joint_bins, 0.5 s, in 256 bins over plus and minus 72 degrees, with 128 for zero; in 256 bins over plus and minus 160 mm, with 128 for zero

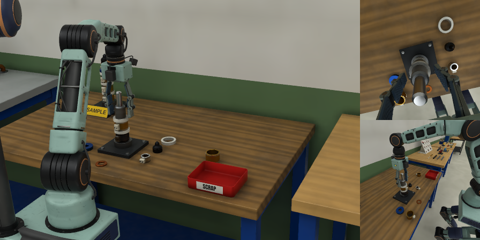R joints -16 28 2 78 -1 74 19, 549 161 153, 0 0 -100, -2 -100 0, 75. Torso joints 218. Base. Camera -904 -821 818, 82 42 -38, 44 -90 -4

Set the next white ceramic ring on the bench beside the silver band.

128 129 128 130 128 125 128 139 128 128 128 128
